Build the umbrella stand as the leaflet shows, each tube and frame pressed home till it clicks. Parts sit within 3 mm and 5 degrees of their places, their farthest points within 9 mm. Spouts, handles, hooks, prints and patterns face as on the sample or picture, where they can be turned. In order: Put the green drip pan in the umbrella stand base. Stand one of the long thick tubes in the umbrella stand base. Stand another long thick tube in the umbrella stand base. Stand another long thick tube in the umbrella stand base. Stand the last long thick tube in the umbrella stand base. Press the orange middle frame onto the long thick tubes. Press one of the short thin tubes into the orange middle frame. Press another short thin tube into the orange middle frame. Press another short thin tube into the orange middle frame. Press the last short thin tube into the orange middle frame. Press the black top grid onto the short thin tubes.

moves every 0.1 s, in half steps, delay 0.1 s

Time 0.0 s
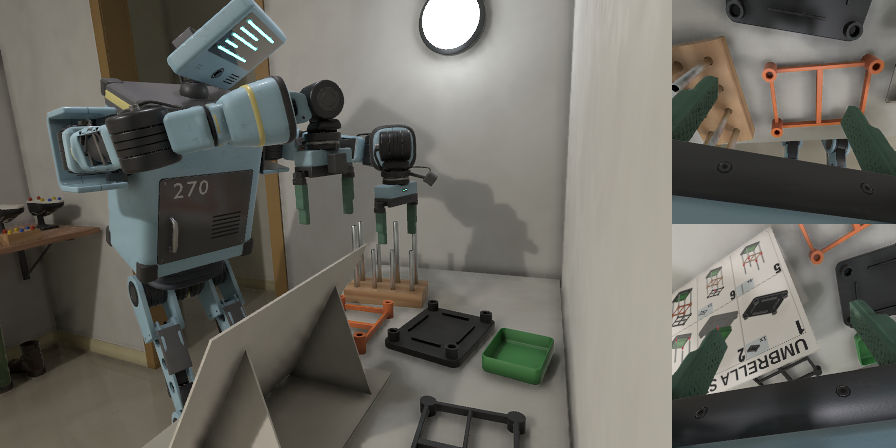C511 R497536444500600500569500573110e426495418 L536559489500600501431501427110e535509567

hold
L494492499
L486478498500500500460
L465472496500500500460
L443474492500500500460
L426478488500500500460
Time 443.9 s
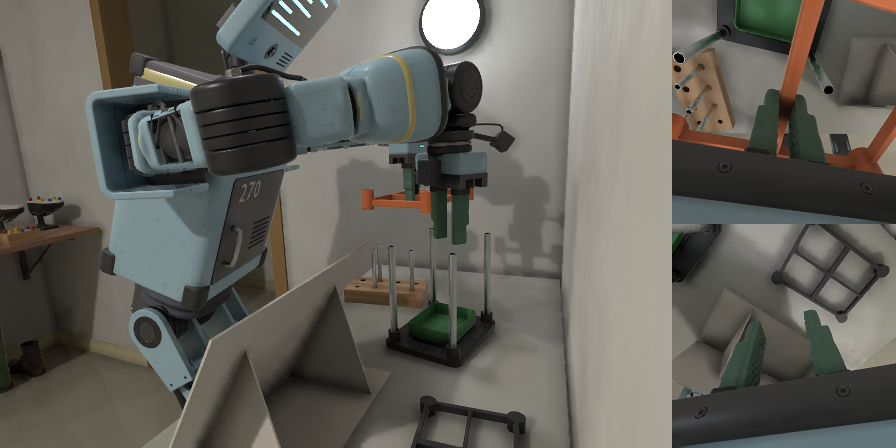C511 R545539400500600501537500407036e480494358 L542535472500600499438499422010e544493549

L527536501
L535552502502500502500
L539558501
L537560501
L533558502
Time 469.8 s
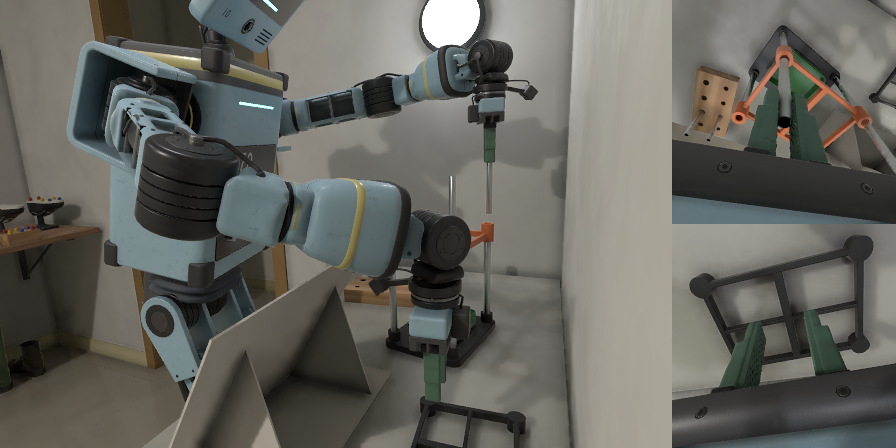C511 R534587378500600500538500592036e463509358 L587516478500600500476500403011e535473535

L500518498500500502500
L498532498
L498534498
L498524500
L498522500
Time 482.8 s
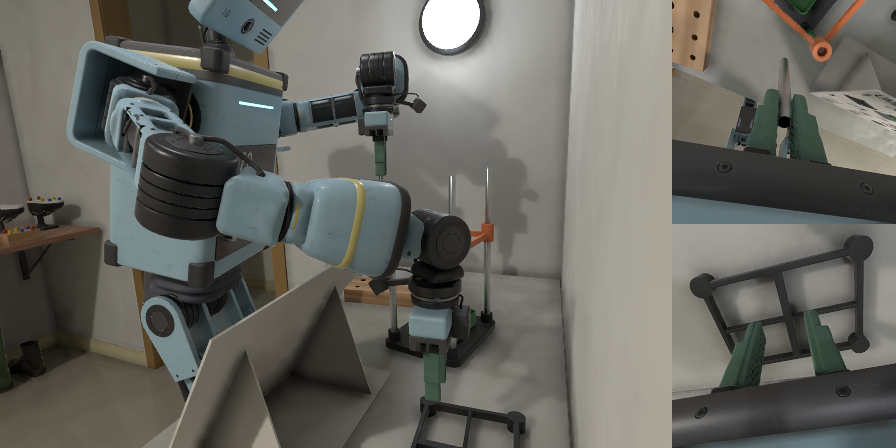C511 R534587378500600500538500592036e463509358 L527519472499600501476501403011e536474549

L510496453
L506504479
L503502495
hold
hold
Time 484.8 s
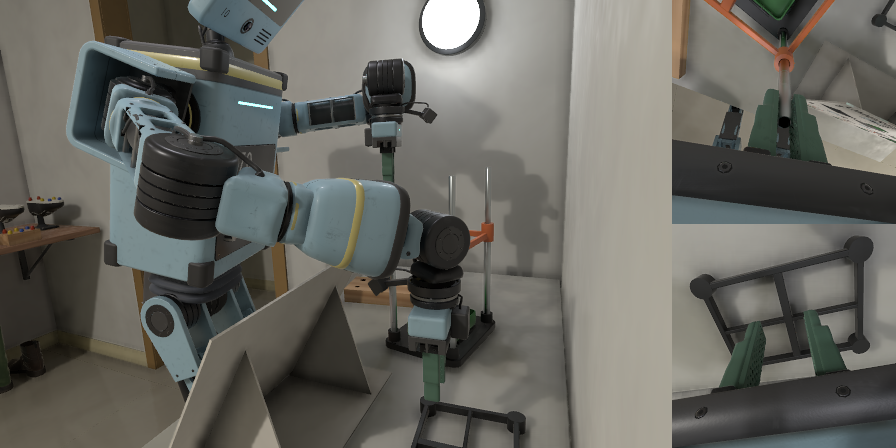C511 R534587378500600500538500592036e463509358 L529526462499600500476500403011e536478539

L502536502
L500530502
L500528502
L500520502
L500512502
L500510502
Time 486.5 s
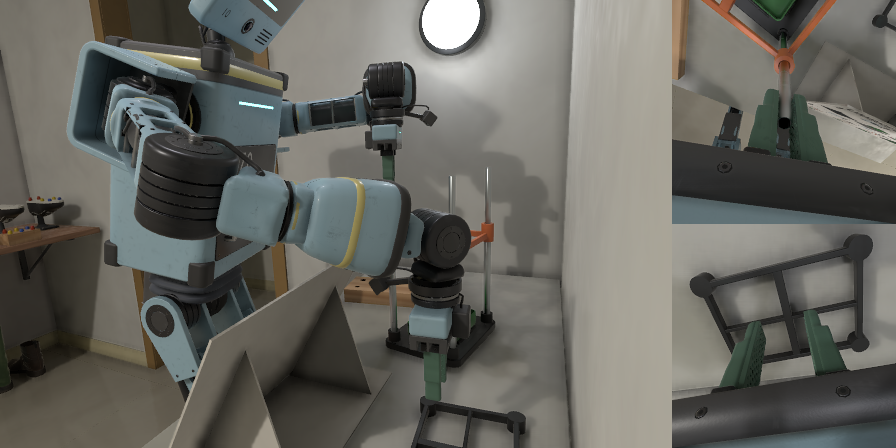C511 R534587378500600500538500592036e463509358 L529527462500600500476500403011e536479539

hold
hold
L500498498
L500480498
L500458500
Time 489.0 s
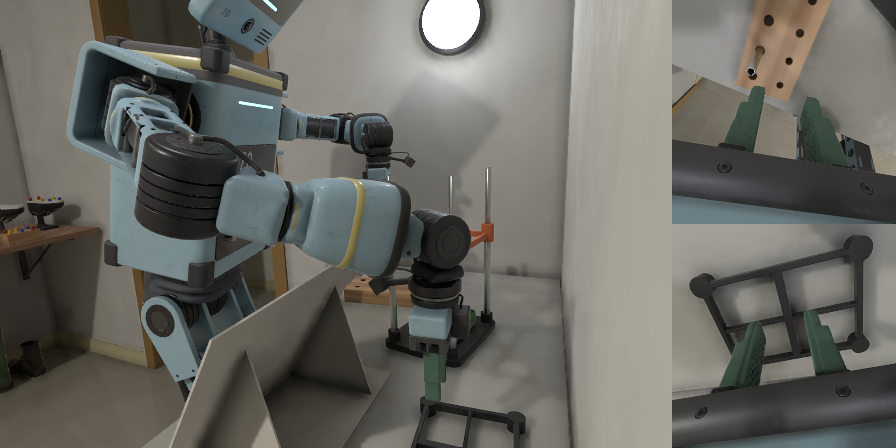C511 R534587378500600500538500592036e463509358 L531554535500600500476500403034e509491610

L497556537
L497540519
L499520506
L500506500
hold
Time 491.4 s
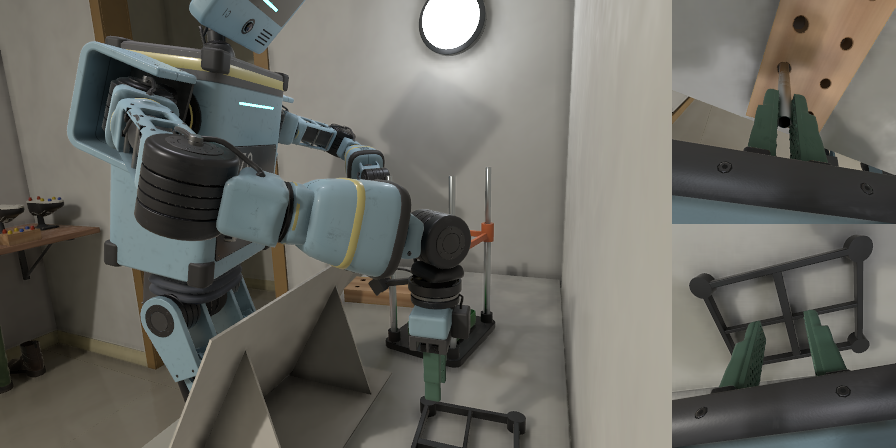C511 R534587378500600500538500592036e463509358 L529584544500600500476500403011e505499612

L502448500
L507424493
L517412483
L531408470
L541410458500500502500
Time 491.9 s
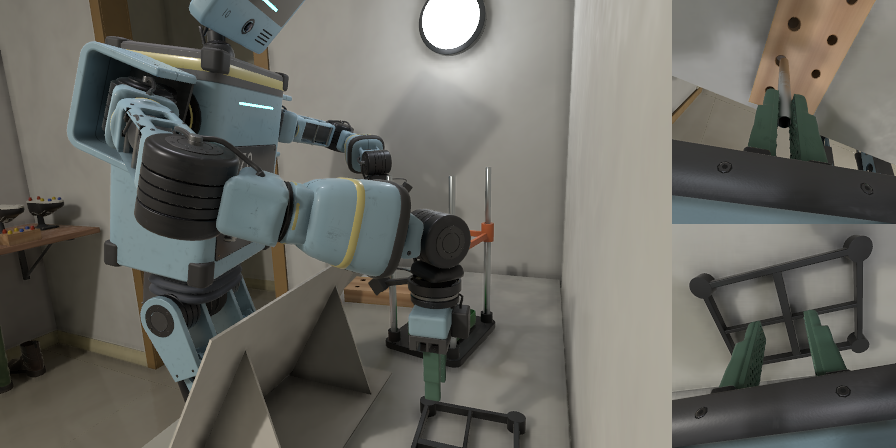C511 R534587378500600500538500592036e463509358 L531568542500600500476500403011e505494613

L546414453e546472461
L548414453
L548412453
L546414453
L544416449
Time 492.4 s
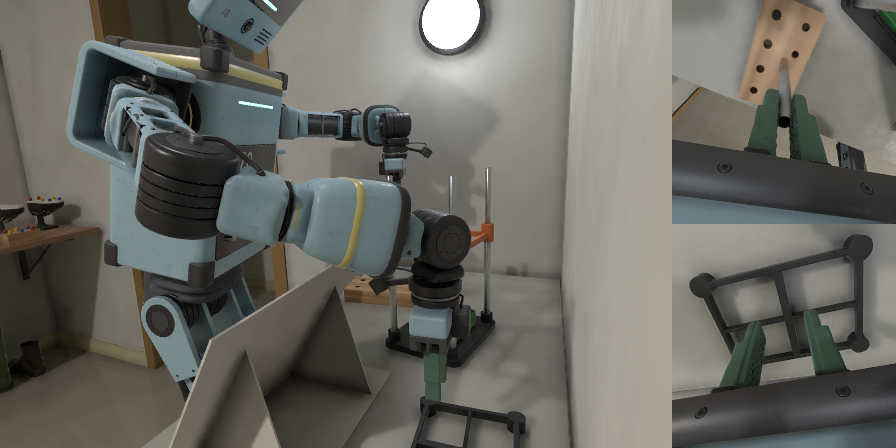C511 R534587378500600500538500592036e463509358 L544544530499600500476500403011e516487603

L543418443498500500500
L541424434
L538430428e541462425
L535442423
L531454423500500500500
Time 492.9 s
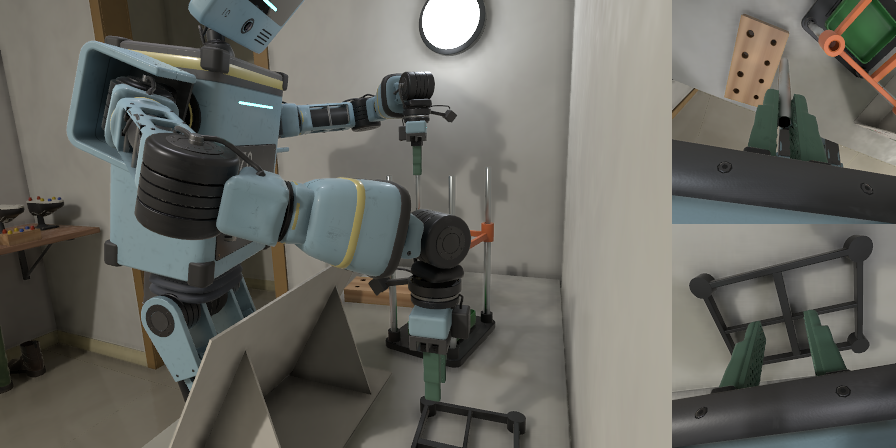C511 R534587378500600500538500592036e463509358 L555522513499600500476500403011e528479585

L523476439
L517496458
L509504480
hold
hold
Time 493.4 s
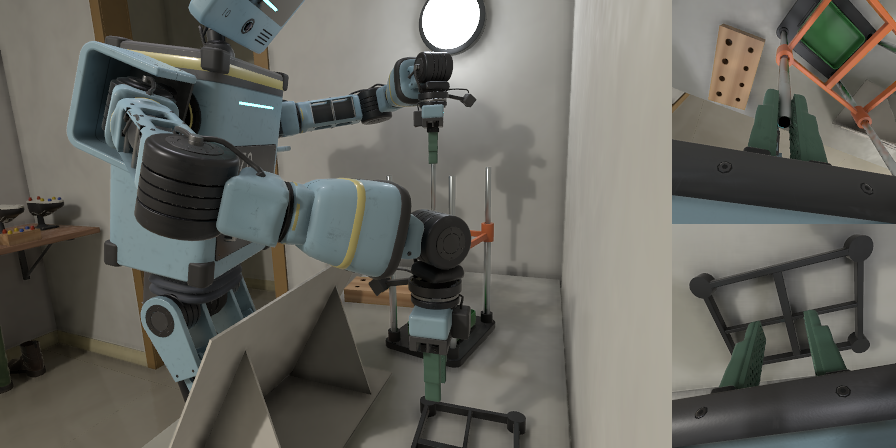C511 R534587378500600500538500592036e463509358 L561516499499600500476500403011e533475570

hold
L496518501
L492534499
L494536501
L498526500
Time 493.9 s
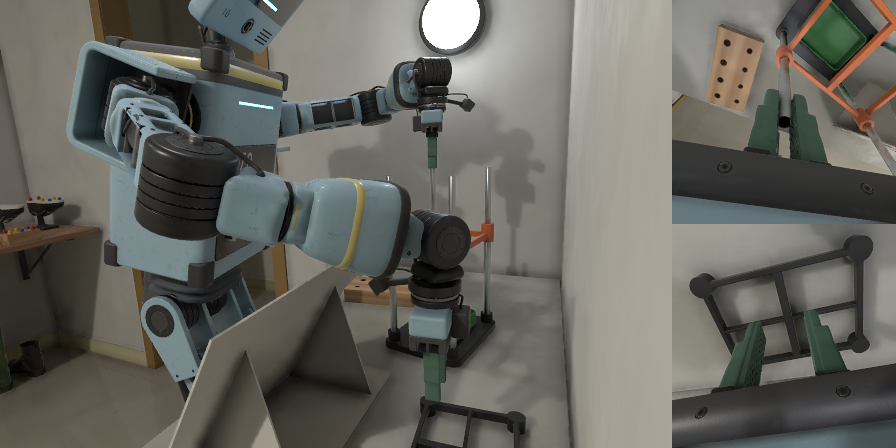C511 R534587378500600500538500592036e463509358 L560520499499600500476500403011e533477571

L500522500
L500520500
L500524500
L500526500
L500520502
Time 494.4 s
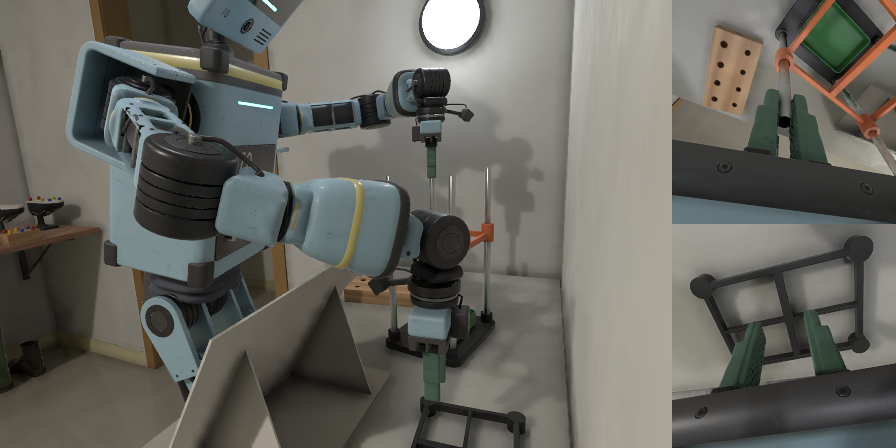C511 R534587378500600500538500592036e463509358 L560525499499600500476500403011e533480572

hold
hold
hold
L500526500
L500532500
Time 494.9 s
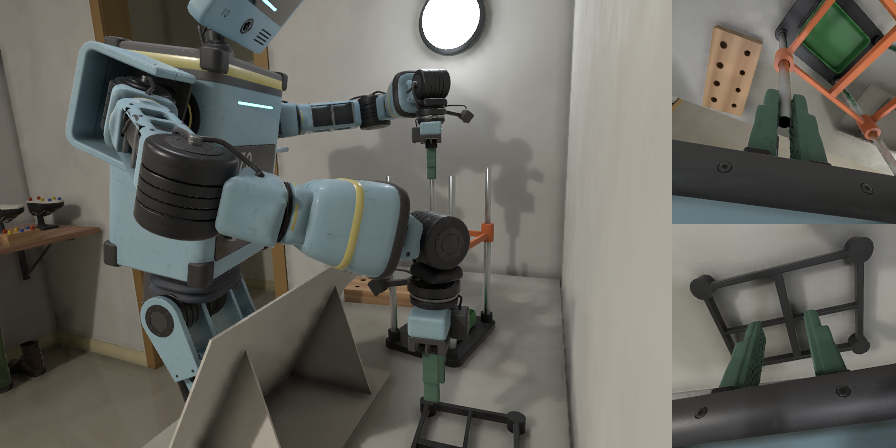C511 R534588378500600500538500592036e463509358 L559526499499600500476499403011e533480572

L500538502
L500536502
L500536502
hold
L500524502
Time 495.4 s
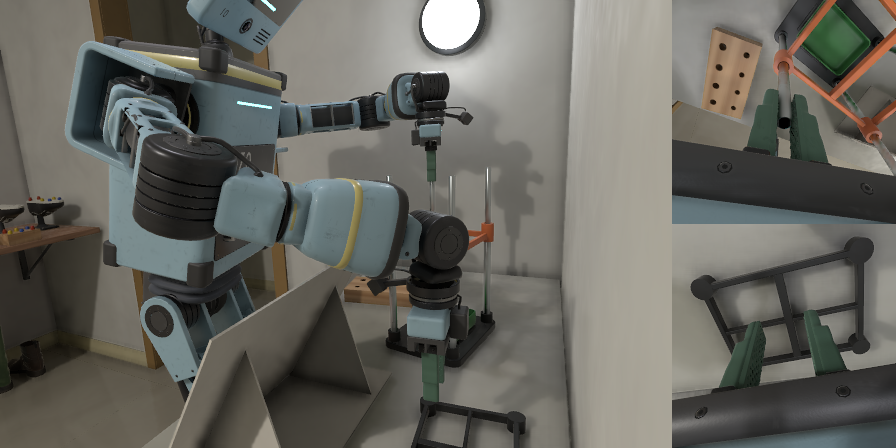C511 R533587378500600500538500592036e463509358 L559527499501600500476500403012e533481572

L500512502
L498510502
L498510502
hold
hold
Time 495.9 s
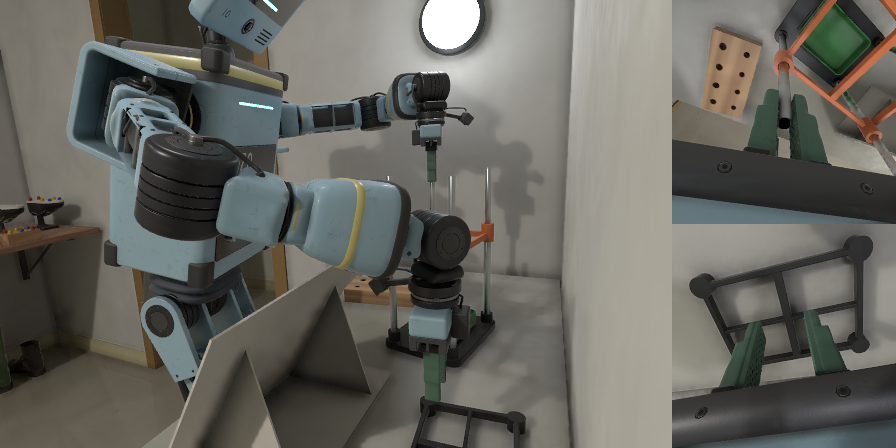C511 R534587378500600500538500592036e463509358 L560527499500600500476500403011e533481572

L498504502
L498498502
hold
hold
hold
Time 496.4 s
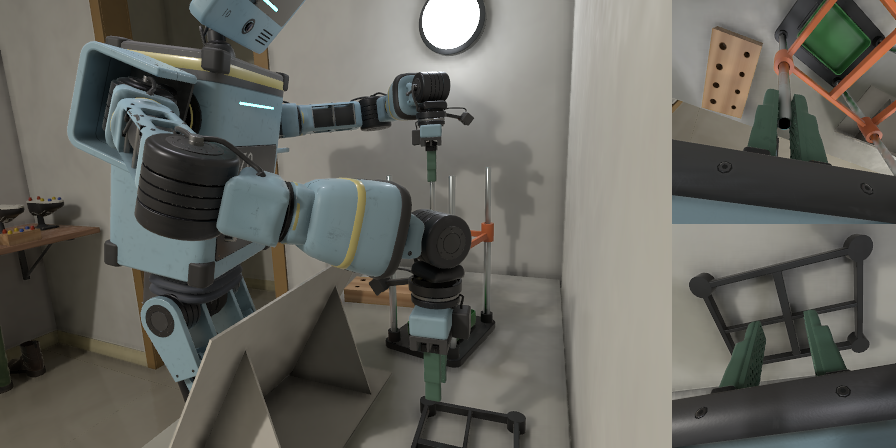C511 R534587378500600500538500592036e463509358 L560527499500600500476500403011e533481572

hold
L498498502502500502522
hold
L500500500
hold
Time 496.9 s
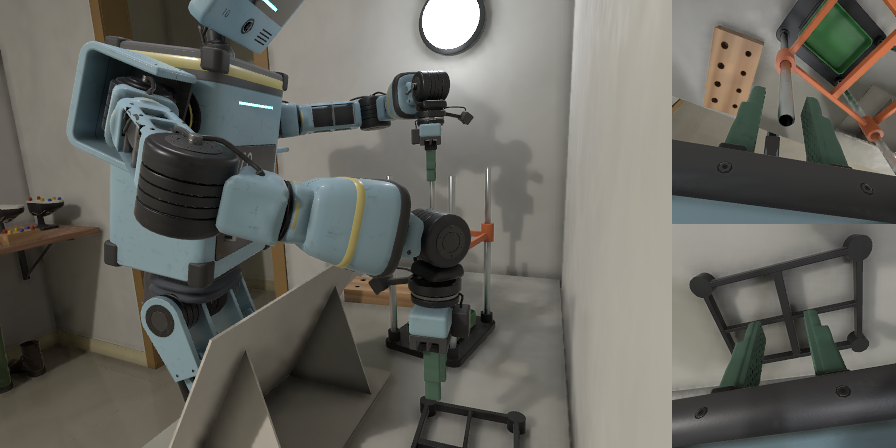C511 R534587378500600500538500592036e463509358 L559527499500600500476500403033e533480572

L502498498
L500476500
L500454500
L500450500
L500458498
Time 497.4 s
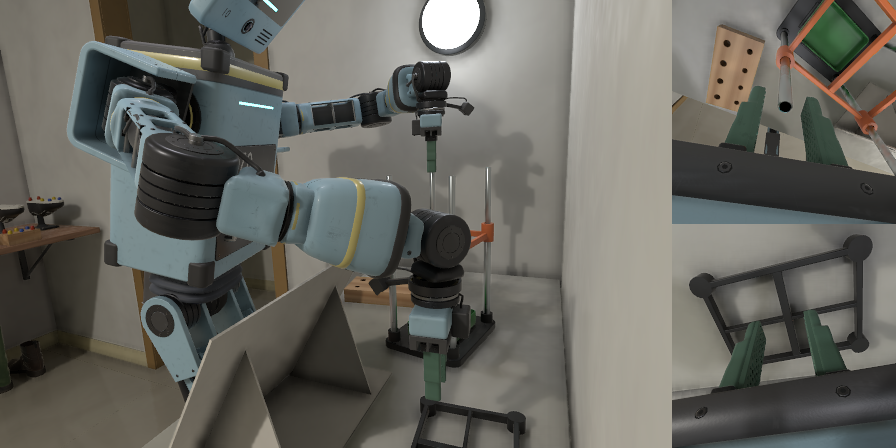C511 R534587378500600500538500592036e463509358 L560520499500600500476500403033e533478571

L500476500
hold
hold
hold
L500500500500500500466
hold
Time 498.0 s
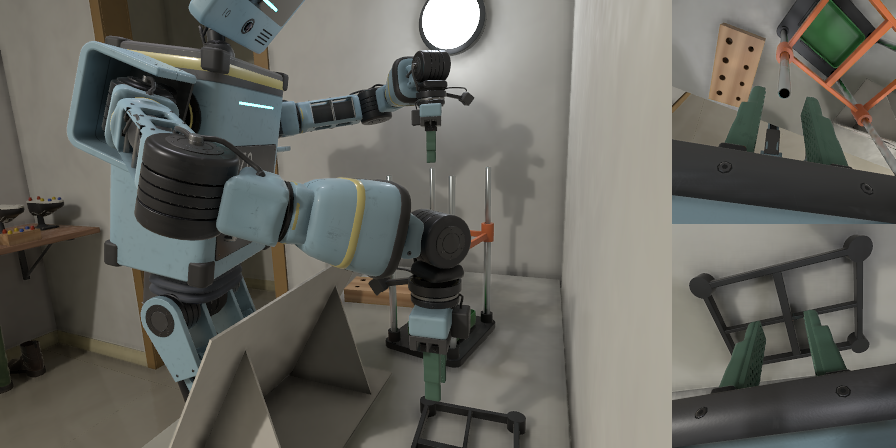C511 R534587378500600500538500592036e463509358 L559516499499600501476500403033e533475571

hold
hold
hold
hold
L500504500
L500516500
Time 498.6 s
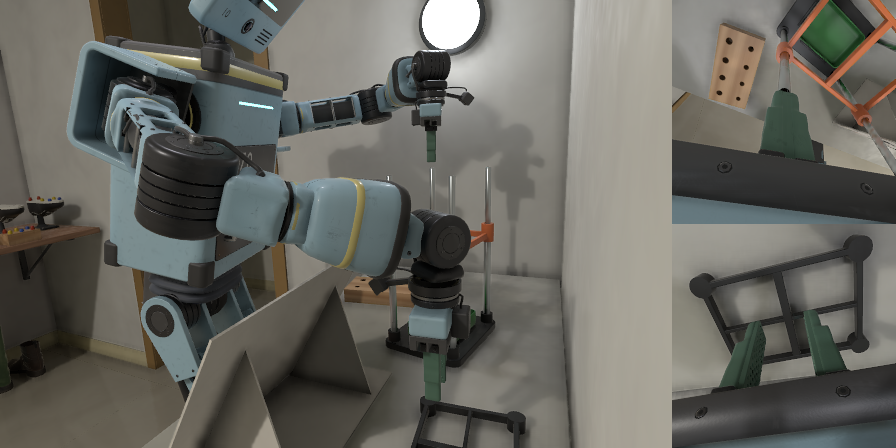C511 R534587378500600500538500592036e463509358 L559516499499600501476500403000e533475571

L500528502e499506506
L500530502
L500526500
L500536500
L502544502500500502500
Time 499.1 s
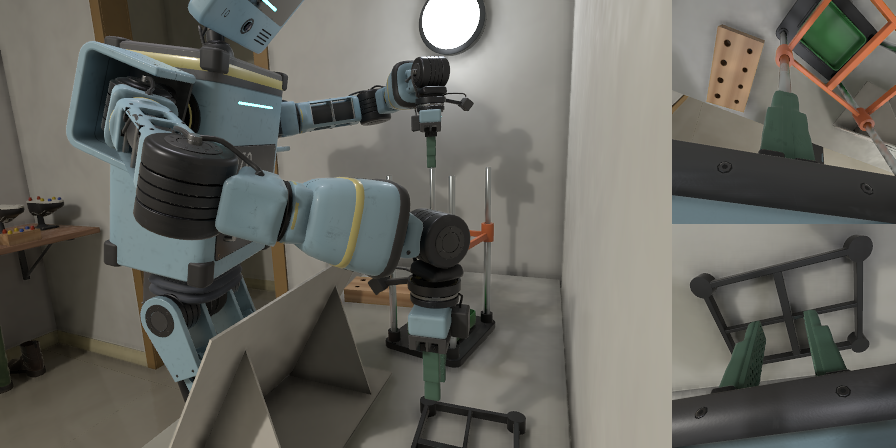C511 R534587378500600500538500592036e463509358 L559519499500600500476500403000e533476571

L502546502
L503542504
L501526504
L501508504
L500490502
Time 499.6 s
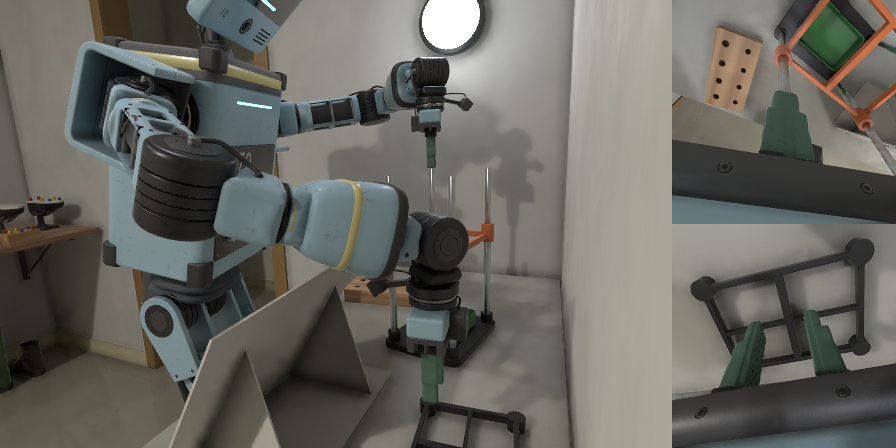C511 R533588378500600500538500592036e463510358 L559519499500600499476499403000e533477572

L500476500
L500474500
hold
hold
hold
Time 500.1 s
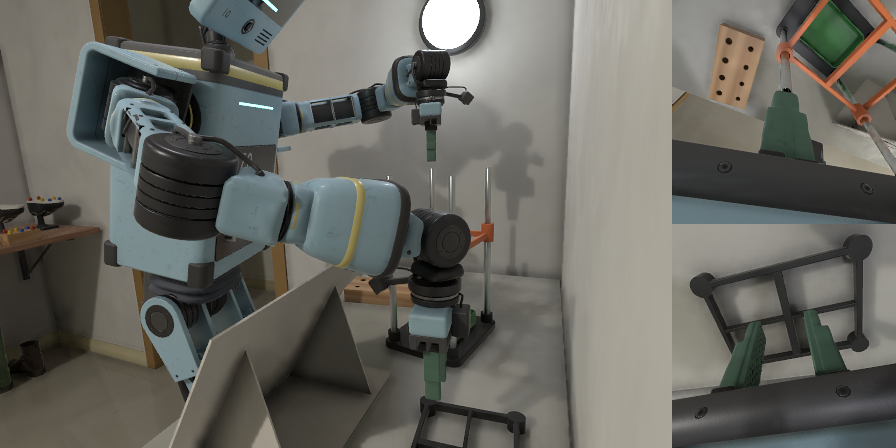C511 R534587378500600500538500592036e463509358 L559515499499600500476500403000e533475571

hold
hold
L484500481
L468500459
L452500440
